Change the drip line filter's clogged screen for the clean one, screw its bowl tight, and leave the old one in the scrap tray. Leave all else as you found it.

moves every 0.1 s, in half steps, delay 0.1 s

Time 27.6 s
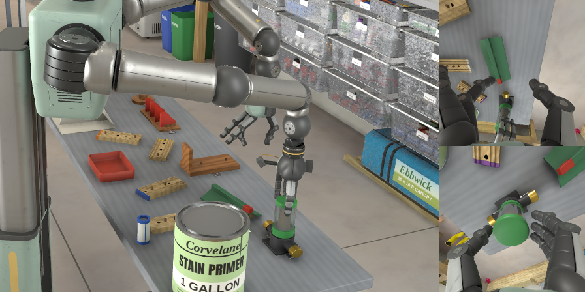C524 R563729662500600500510500599068t500456645i523542646m500541646r477542647e513631612 L543711724494600497592507539060t500540645i523397629m500462647r477397629e495603766

R499496496499604498500e499498509
R497498497498606501500e496502514
R495500498498608501500e496504514
R497498497500602500500t500502500i500498500m500498500r500498500e498504505
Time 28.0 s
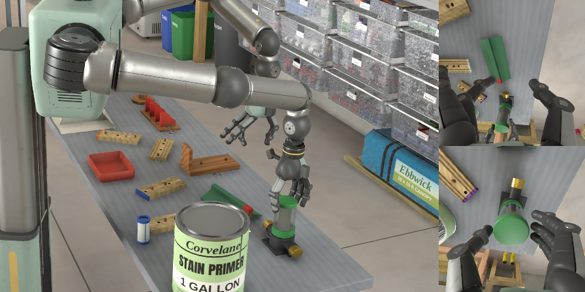C524 R563729662500600500579500562068t500456645i523542646m500541646r477542647e513631613 L543711723494600497592507539060t500540645i523397629m500462647r477397629e495603766

R497496497500576500500t500505500i500495500m500495500r500495500
R496498495500546500500t500509500i500491500m500491500r500491500
R492500496500508500500t500511500i500489500m500489500r500489500
R490498497500472500500t500503500i500499500m500499500r500498500e501490502
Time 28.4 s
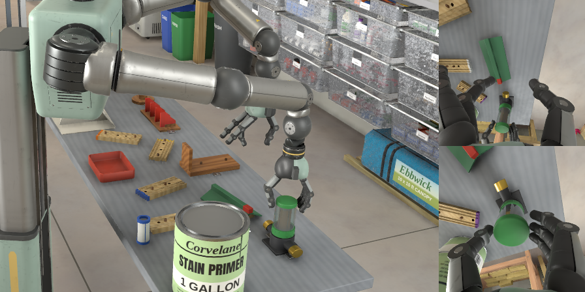C524 R563729662500600500600500509061t500460645i523538646m500538646r477538647e513632612 L543711724494600497592507539060t500540645i523397629m500462647r477397629e495603766

R492498496502434499500t500513498i500495499m500493499r500495499e503480503
R494496496502404499500t500524493i500490498m500485497r500490497
R496496495502392499500t500532489i500484496m500478495r500484496
R497498497500390500500m500477495r500487497
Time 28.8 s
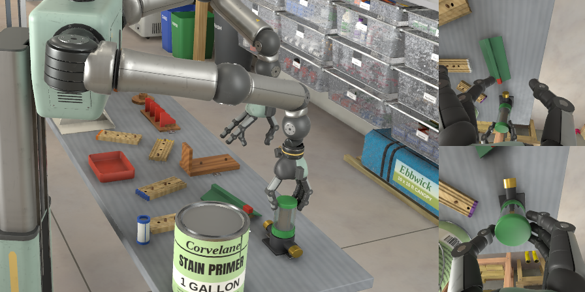C524 R562729661500600500586500551054t500466644i523531646m500537647r477531646e514628611 L543711724494600497592507539060t500540645i523397629m500462647r477397629e495603766

R499496498500388500500t500532488i500483496m500472493r500484496
R499496498502390499500m500472494r500485497
R499496498502390499500
R497496499500388500500i500485497e495492516
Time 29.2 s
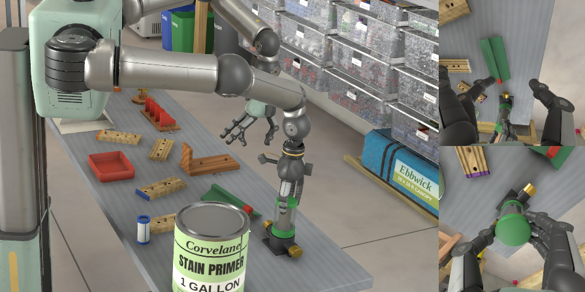C524 R562729661500600501521499598052t500467644i523529646m500537646r477528646e514623612 L543711724494600497592507539060t500540645i523397629m500462647r477397629e495603766

R497496499500390500500e494498515
R497496499500390500500e496500514
R497496499500390500500e496504512
R497496499502388499500e498508507
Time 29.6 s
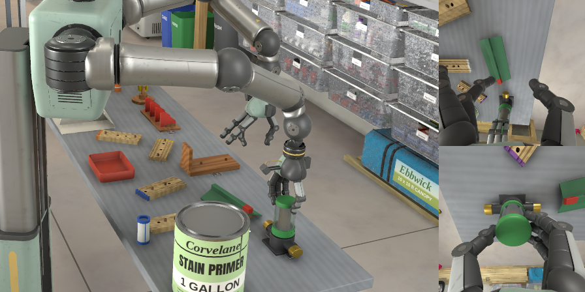C524 R563729661500600500441500581052t500467644i523529646m500537647r477528646e514621614 L543711724494600497592507539060t500540645i523397629m500462647r477397629e495604766

R497496499502390499500e498510507
R497496499502392499500e499510509
R496496499499390498500e494504508
R496496499499390498500e498500511
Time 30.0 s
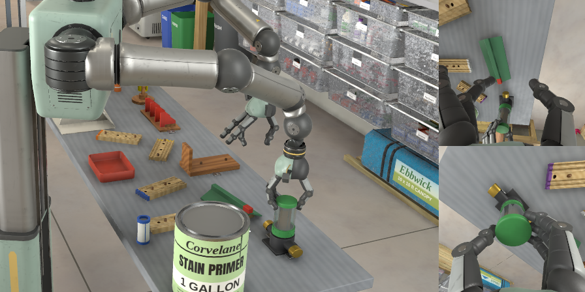C524 R563729662500600501401500511052t500467644i523529646m500537647r477528646e514622614 L543711724494600497592507539060t500540645i523397629m500462647r477397629e495603766

R496496499500388500500e498502511
R496494499502390499500e499504504
R495494498502390499500e501502504
R495494498502390499500e499502504
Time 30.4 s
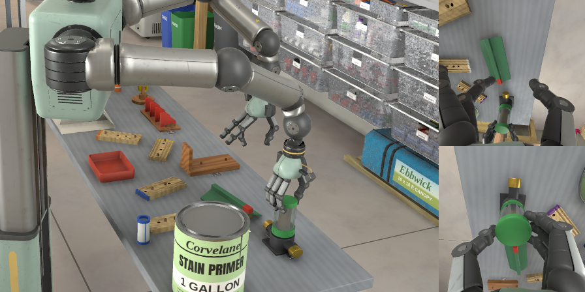C524 R563729662500600500425500434052t500467644i523529646m500537647r477528646e514621615 L543711724494600497592507539060t500540645i523397629m500462647r477397629e495604766

R495492498502388499500e501502504
R495492498502388499500e499500504
R495492498502388499500e499500503
R495492498502390499500e499498503
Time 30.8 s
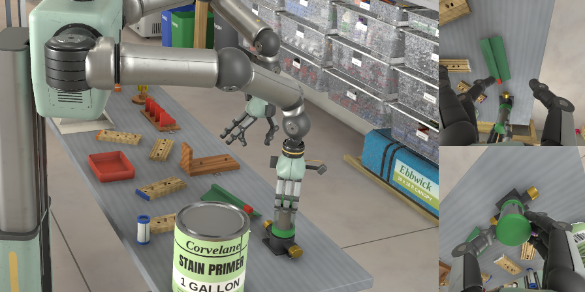C524 R562729662500600500499500400052t500467644i523529646m500537647r477528646e514621615 L543711724494600497592507539060t500540645i523397629m500462647r477397629e495603766

R495490498502390499500
R497490497502394499500
R497490497502420499500
R497490497500450500500
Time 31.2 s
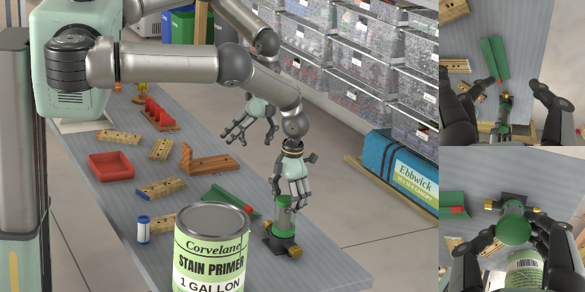C524 R562728662500600500572500431052t500467644i523529646m500537647r477528646e514617615 L543711723494600497592507539060t500540645i523397629m500462647r477397629e495603766

R497490499500476500500
hold
R497492499503500501500
hold
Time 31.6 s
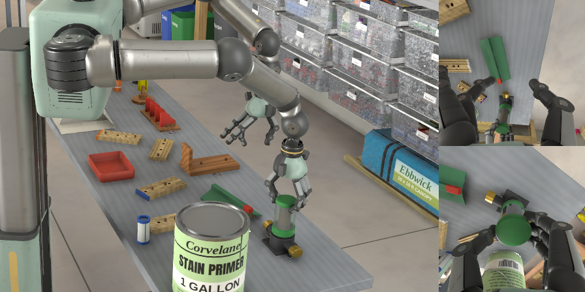C524 R562728662501600500586499450052t500467644i523529646m500537647r477528646e513615616 L543711723494600497592507539060t500540645i523397629m500462647r477397629e495603766

R495498498500500500500
hold
hold
hold
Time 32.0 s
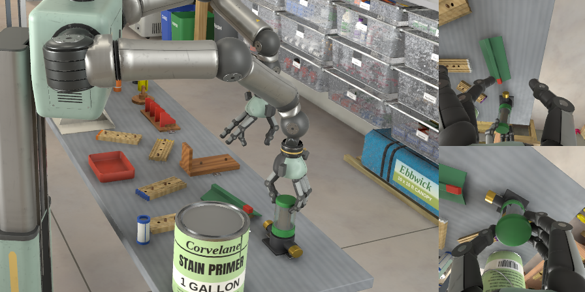C524 R562729662501600500587499450052t500467644i523529646m500537647r477528646e513615616 L543711724494600497592507539060t500540645i523397629m500462647r477397629e495603766

R497498497500500500500
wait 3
Rt500531489m500476494r500486496
R497494499t500515497i500493499m500487498r500493499
R497492499501502502500t500499500i500500501m500500501r500500501
Ri500501500m500501500r500501500
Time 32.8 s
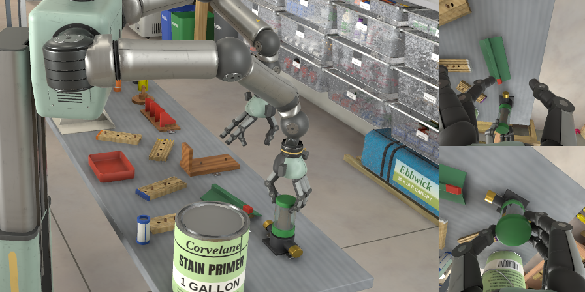C524 R562729662501600500587499450052t500467644i523529646m500537647r477529646e513615616 L543711724494600497592507539060t500540645i523397629m500462647r477397629e495603766

R497496499502502499500
R497498499502504499500t500500499i500501499m500501499r500501499
R497498497500508500500t500499500i500502500m500501500r500501500
R501498496500516500500t500496500i500506500m500505500r500506500
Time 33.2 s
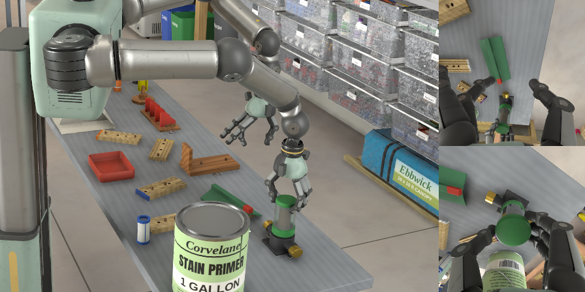C524 R562728662501600500586500448057t500464644i523531646m500539647r477530646e514615616 L543711724494600497592507539060t500540645i523397629m500462647r477397629e495603766

R502498493500530500500t500491500i500513500m500507500r500512500
R500498494500562500500t500490500i500511500m500505500
R496500495500592500500t500491500i500506500r500507500
R494500496500606500500t500498500m500499499r500502500
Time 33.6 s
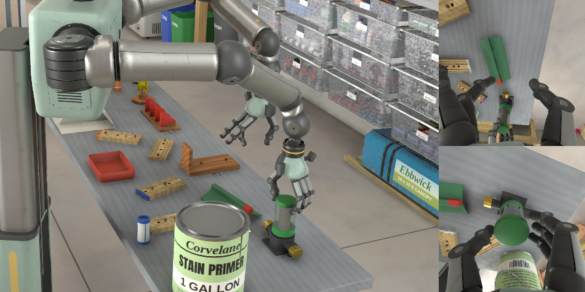C524 R563728662501600500569500427069t500458644i523540646m500545647r477540647e514618615 L543711724494600497592507539060t500540645i523397629m500462647r477397629e495603766

R496500495500610500500m500498499
R496500495500610500500m500497499
R493498498498608501500t500502500m500498500
R495498498498610501500
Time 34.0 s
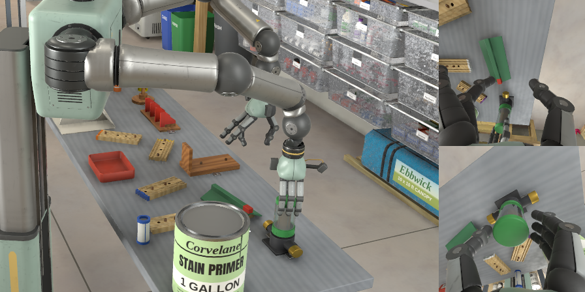C524 R562729661501600501494501400070t500455644i523542646m500543646r477542647e514624612 L543711723494600497592507539060t500540645i523397629m500462647r477397629e495603766

R495500498500608500500
R494500496500610500500
R497498497500610500500e496516508
R496498499500608500500e498504511
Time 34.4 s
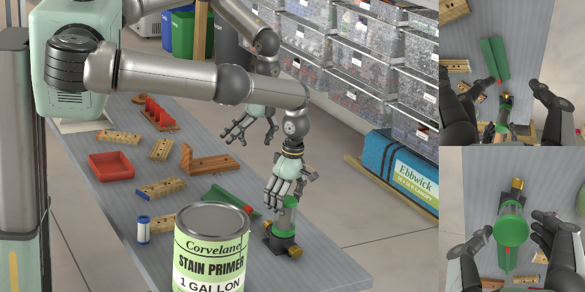C524 R562729661500600500422500437068t500456644i523542646m500542646r477542647e514629611 L543711724494600497592507539060t500540645i523397629m500462647r477397629e495603766

R496498499500608500500e500500513
R496498499500610500500
R496498499500610500500e499508511
R497498497498608501500e497498516
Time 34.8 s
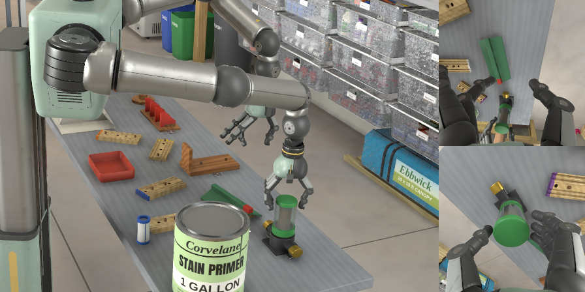C524 R562728662500600501401500515068t500456644i523542646m500542646r477542647e513630611 L543711724494600497592507539060t500540645i523397629m500462647r477397629e495603766

R497496497498610501500e496496514
R497498497500610500500e499504509
R497500497500610500500e496506506
R497500497500610500500e499504511
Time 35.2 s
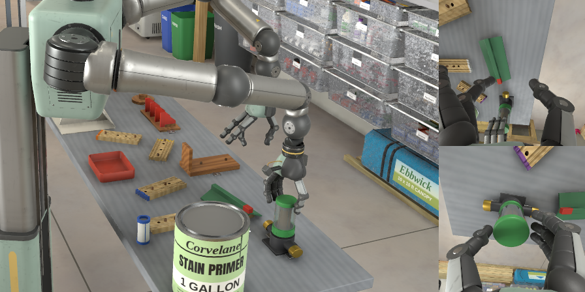C524 R562729662500600500444500583068t500456644i523542646m500542646r477542647e513630612 L543711724494600497592507539060t500540645i523397629m500462647r477397629e495603766

R497498497500610500500e499502509
R497498497498610501500e496504514
R497498497498608501500e496504514
R497498497500610500500e498504507
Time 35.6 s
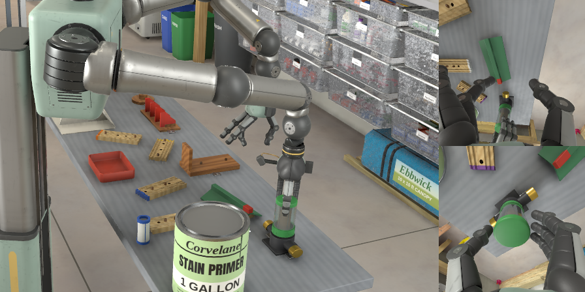C524 R562729662500600500523500597068t500456644i523542646m500542646r477542647e513630612 L543711723494600497592507539060t500540645i523397629m500462647r477397629e495603766

R497496497499610498500e498502505
R496498495500610500500e498506505
R496500495500606500500t500502500i500498500m500498500r500498500e498504507
R496498495500580500500t500506500i500495500m500495500r500495500
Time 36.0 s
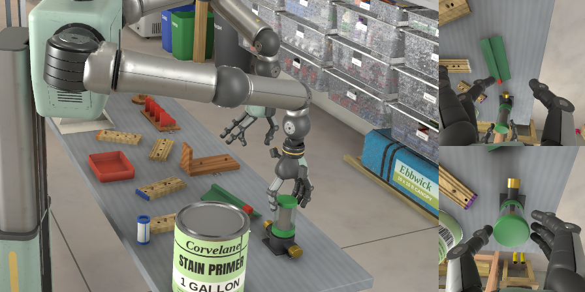C524 R563729662500600500587500549068t500456644i523542646m500542646r477542647e513631612 L543711724494600497592507539060t500540645i523397629m500462647r477397629e495603766

R496496499500548500500t500509500i500491500m500491500r500491500
R492498496500508500500t500511500i500489500m500489500r500489500
R490498497500470500500t500503500i500498500m500498500r500498500
R492498496500432500500t500514498i500495499m500492499r500495499
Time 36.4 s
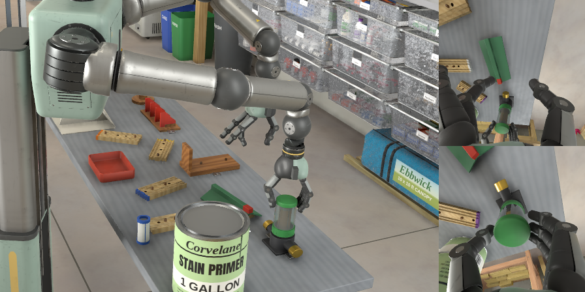C524 R562729661500600500599500513056t500463645i523534646m500537647r477535647e513631611 L543711724494600497592507539060t500540645i523397629m500462647r477397629e495603766

R494498496500404500500t500525493i500490498m500484497r500490498e500478513
R496498495502392499500t500531490i500485497m500479496r500485497
R499496496502390499500t500529490i500486497m500477495r500488497
R499496498500390500500t500532488i500482496m500472494r500485496
